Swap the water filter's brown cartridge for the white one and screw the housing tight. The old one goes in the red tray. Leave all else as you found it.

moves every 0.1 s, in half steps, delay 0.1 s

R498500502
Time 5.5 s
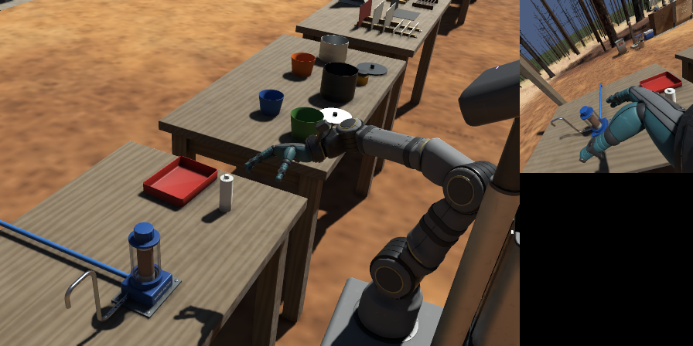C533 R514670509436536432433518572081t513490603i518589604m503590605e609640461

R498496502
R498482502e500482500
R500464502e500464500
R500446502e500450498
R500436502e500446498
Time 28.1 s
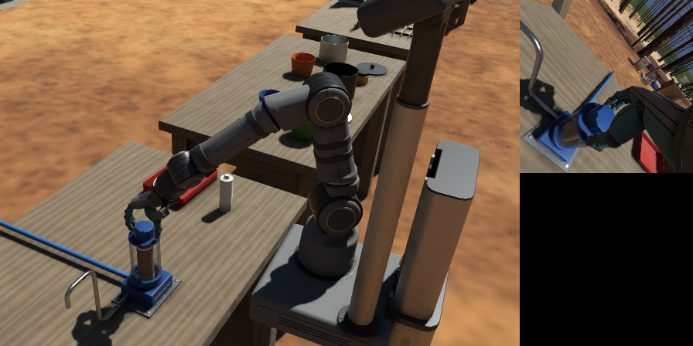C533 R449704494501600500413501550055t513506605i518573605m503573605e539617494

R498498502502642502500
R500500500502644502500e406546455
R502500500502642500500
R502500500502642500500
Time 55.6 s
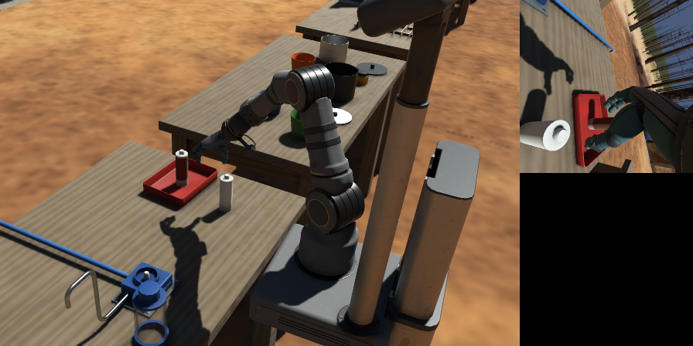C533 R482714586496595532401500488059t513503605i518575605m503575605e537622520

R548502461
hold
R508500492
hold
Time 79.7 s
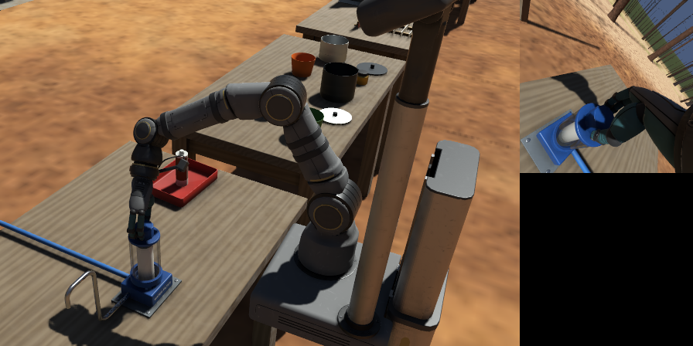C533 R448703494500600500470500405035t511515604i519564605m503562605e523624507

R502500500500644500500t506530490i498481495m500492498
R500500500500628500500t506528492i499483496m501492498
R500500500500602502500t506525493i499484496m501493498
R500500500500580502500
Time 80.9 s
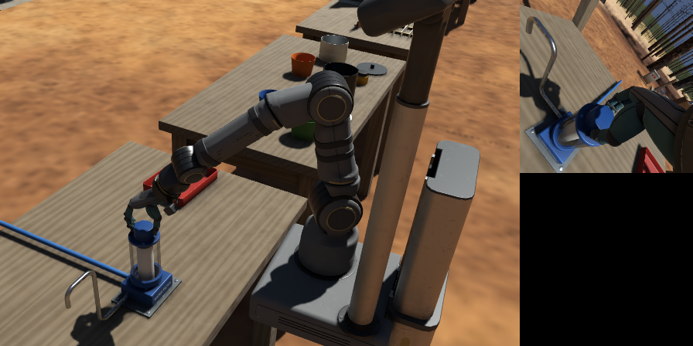C533 R449703494501600500405501531036t512516604i517565605m503563605e541616495

R496500500502628502500
R496498502502640502500
R496498502502644502500t505532490i500479495m501490498
R498500502502644500500t505531490i500480495m501491497
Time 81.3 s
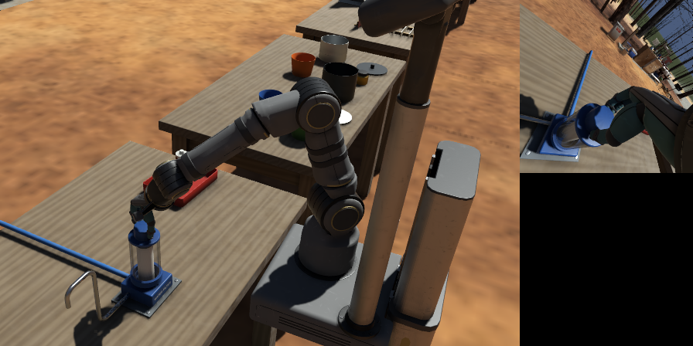C533 R449703494500600499443501582036t512515604i517564605m503563605e533619490

R498500502502644500500t505530491i500482496m501492498
R498500502502644500500t505529492i500483496
R498500502502642500500t506528492i500484496m500493498
R498500502500642498500t505523494i500486497m500494498
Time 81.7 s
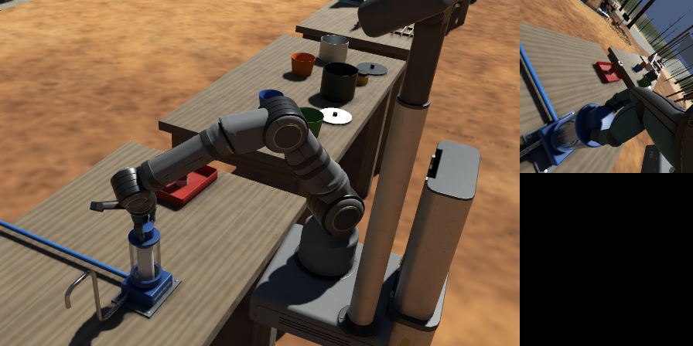C533 R449704494500600500520501598036t511515604i517564605m503563605e517628484

R498500502500624498500t503510498i499494499m500497499
R498500502500602498500t500499500i499500500m501500500
R498498504500566498500t500498500i499501500m500501500
R498498502500536500500t501498500i500501500m500501500
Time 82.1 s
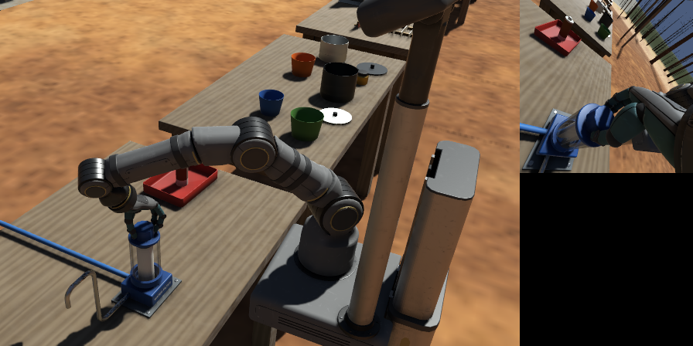C533 R448704494500600500580500561038t511514604i518565605m503564605e505639484

Rt501498500i500502500m500502500
Rt501496500i500504500m500504500
Rt501491500i500510500m500510500
Rt501493500m500508500
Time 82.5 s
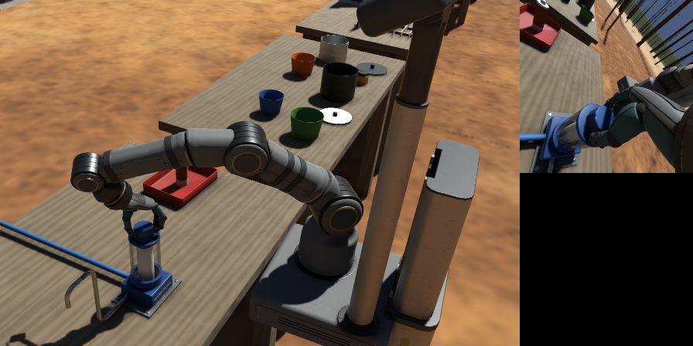C533 R448704494500600500588500547044t511511604i518568605m503567605e503641485

Rt501496500i500504500m500504500
R502500502500492500500i500498500
R502500502500472500500i500497500
R502500502500442500500
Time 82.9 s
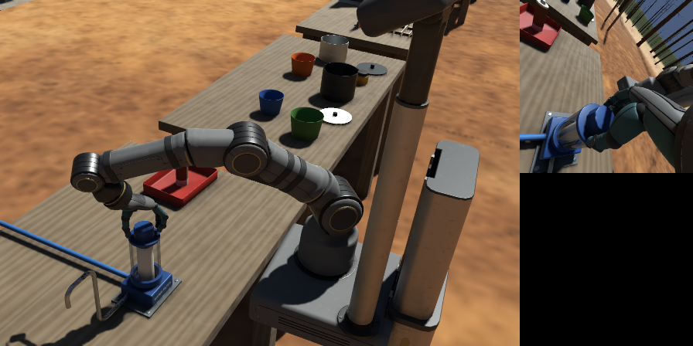C533 R448704494500600500588500548057t512505604i518575605m503574605e503641485

R500498502500408500500
R500498502500382500500
R502498502500366500500
R502498502500360500500
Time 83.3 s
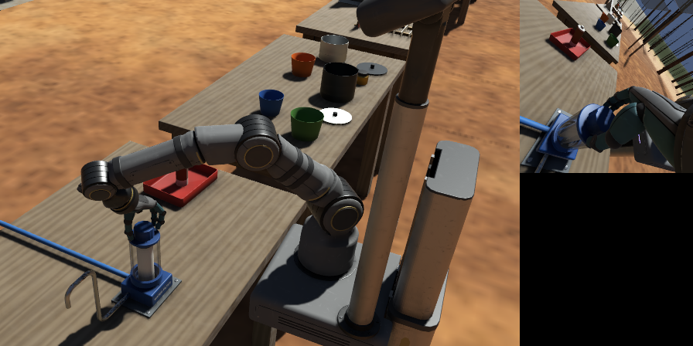C533 R448704494500600500560500580056t512505604i518573605m503574606e509635483

R502498502500358500500
R502498500500358500500
R502500500500358500500
R502500500500358500500
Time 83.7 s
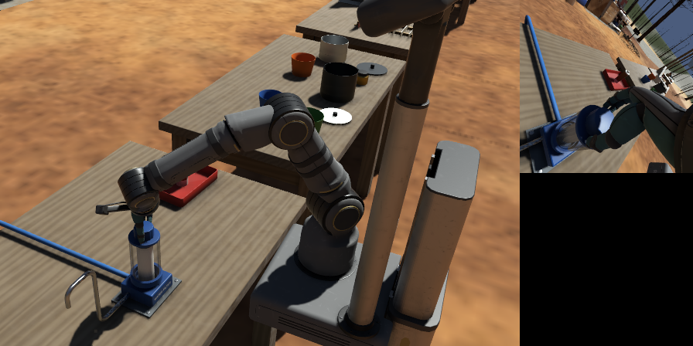C533 R448704494500600500485500599056t512505604i518573605m503574606e524623485

R502500500500358500500
R502500500500366500500
R502500500500388500500
R500498500500412502500
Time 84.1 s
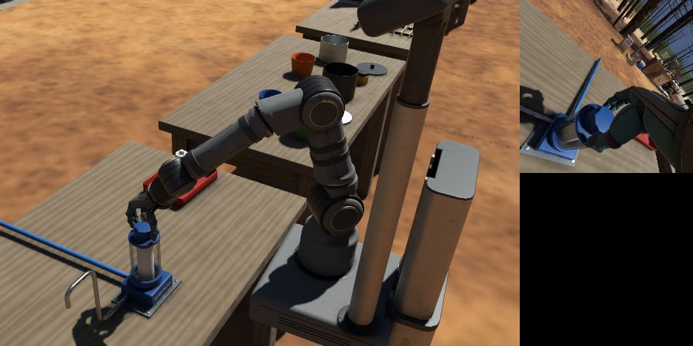C533 R448704494501600500419501558056t512505604i518573605m503574606e538617493

R498498502498426502500
R498498502498432502500
R498498504500434502500
R498498504502436502500
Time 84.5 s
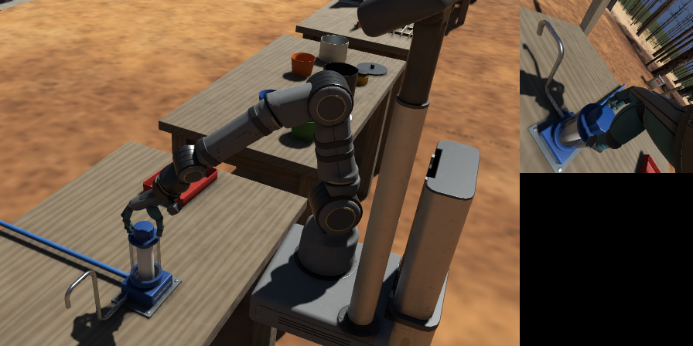C533 R449704494501600499401501515056t512505604i518573605m503574606e541616496

R498498502500436502500
R496498500500436502500e484504527
R496498500498422502500
R498498500498398502500
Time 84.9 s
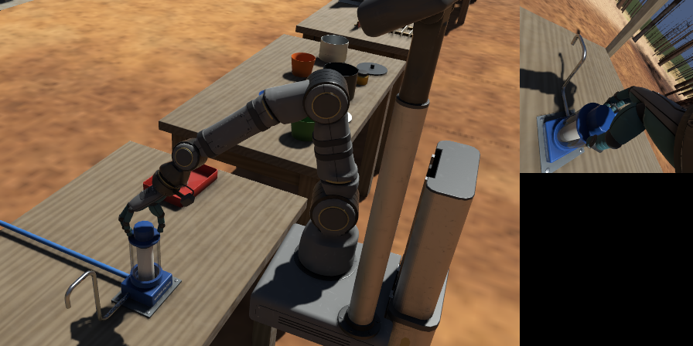C533 R449704494501600501403501475056t512505604i518573605m503574606e539617500

R498496502498376502500
R498496502498362502500
R498496504498358502500
R500498504498358500500
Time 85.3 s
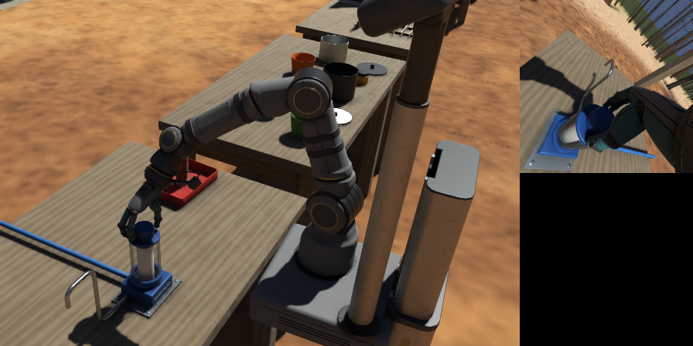C533 R448704494500600501433501426056t512505604i518573605m503574606e532619507

R500500504498358500500
R502502504498358500500
R502502504500358500500
R502500504500360500500
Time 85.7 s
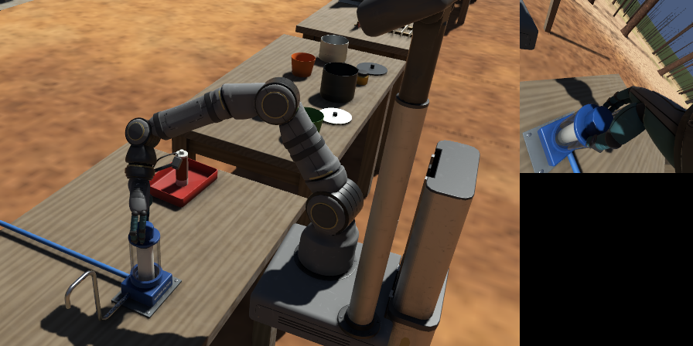C533 R448704494499600500507500400056t512505604i518573605m503574606e517630515

R502498504500372498500t500506500i500495500m500494500
R500498502500394498500t500512500i500489500m500489500
Rt500512500i500489500m500488500
R500498500500490500500t501504500i500498500m500498500
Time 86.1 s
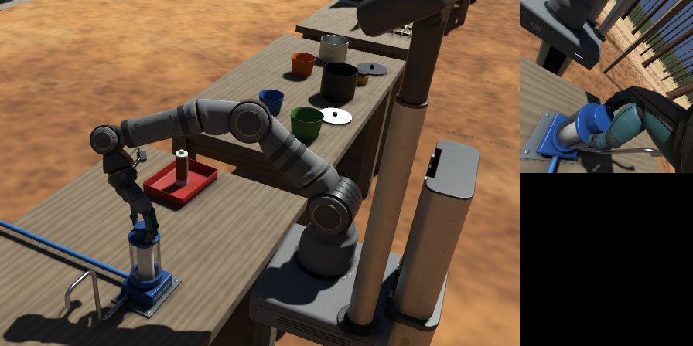C533 R448704494500600500572500431047t512509604i518569606m503569606e504642513

R502500502502546500500t501514498i500491499m500497499
R502500504500592500500t502528492i500481495m501493497
R502500502500622500500t504537487i499475493m501488496
R502498500500636500500
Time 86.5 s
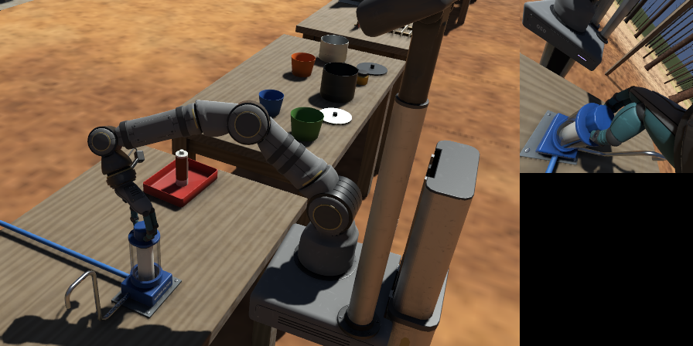C533 R448704494500600500565500424037t511515604i518565606m503564605e505640514

R502498500500642500500t506538484i498472491m500485496
R502498500498644500500t507539484m500486496
R500498500498644500500t507538484i499473491
R500500500498644500500t506536486i500475493m501489497
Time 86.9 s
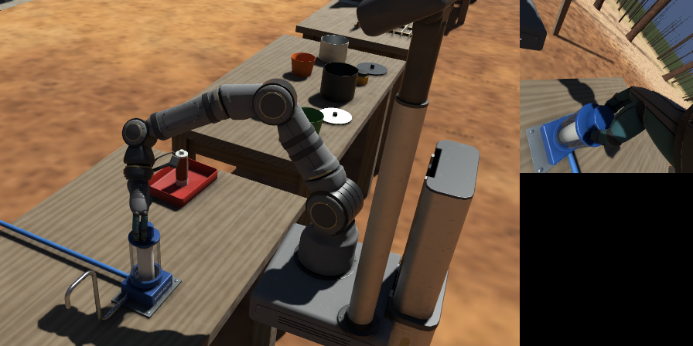C533 R448704494500600501493501400035t511515604i517564605m503562605e519628515

R500500500500644500500t505533488i500478494m501491497
R502500500500644500500t504530491i500481495m501492498
R502500500500630500500t504527492i499483496m501493498
R502500500500604502500t505525493i499484496m501494498
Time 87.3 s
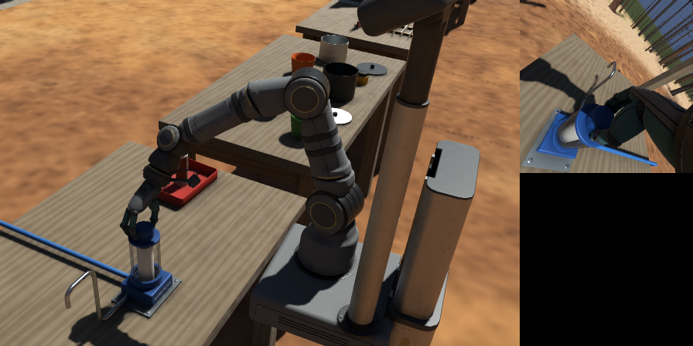C533 R448704494501600501423501436036t511515604i518564605m503562605e534619506

R500500500500582502500t505524494i499485497
R500500500500568502500i499483496
R500500500500562500500t505529491i499480495m500491498
R500500498500562500500t505531490i499479494
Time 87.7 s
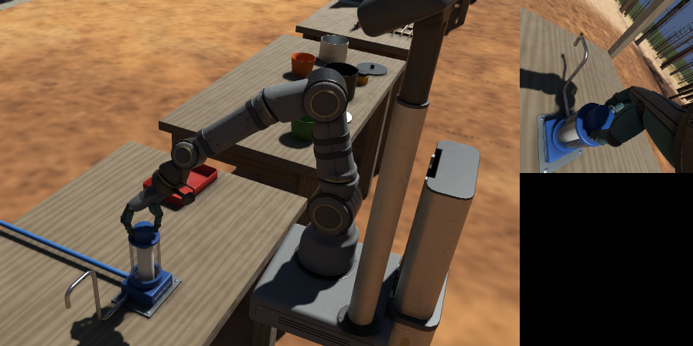C533 R448704495501600500401501485036t512515604i518565605m503563605e540616499

R498500498500562500500t505533489i499477494m500489498
R498500500502562502500t506534488i499476493m501489497
R498500500502564502500e491502479
R498500500502574500500t506533489
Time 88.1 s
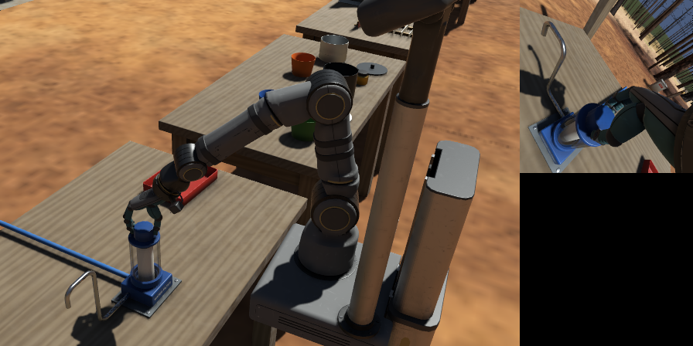C533 R449704494501600499402501519036t511516604i518564605m503563605e541616496

R496500500502598500500t506532489i499477494m501490497
R496500500502620500500
R496498500504636502500t505530490i499479494
R496498500504642500500t505530491i499480495m500491498
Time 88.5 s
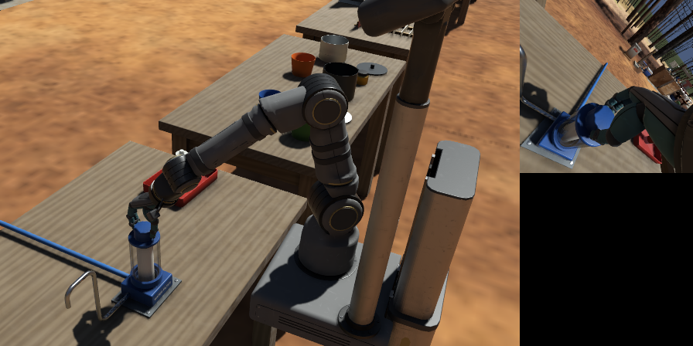C533 R449704494501600498430502571036t512515604i518564605m503562605e534618491

R496498500504644500500t505529491m500492498
R496500502502642500500i499481495
R498500502502642500500t506528492
R498500502502642498500i500482496m501493498
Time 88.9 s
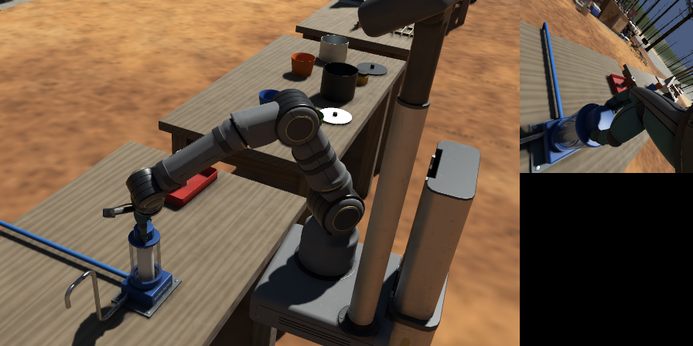C533 R449704494500600499492501600036t511515604i517564605m502562605e522624485

R498500502502644498500
R498498502502632498500t503516497i500490498m501496499
R498498504500612498500t500501500i499499500m500499500
R498498504500580498500t500499500i499501500m500501500
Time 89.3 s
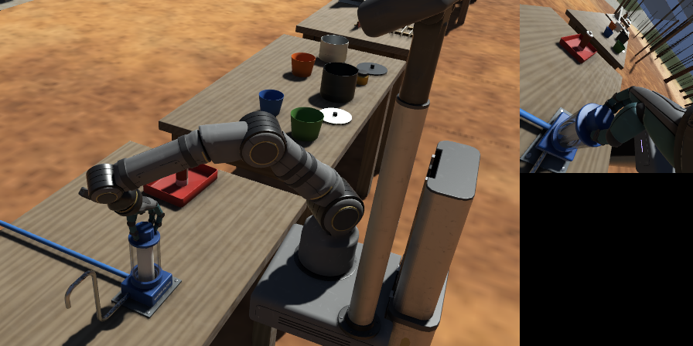C533 R448704494499600500566501575036t511515604i518564605m503563605e508635483

R498498502500546498500t501498500i499501500
Rt501498500i500502500m500502500
Rt501498500i500502500m500502500
Rt501492500i500508500m500507500
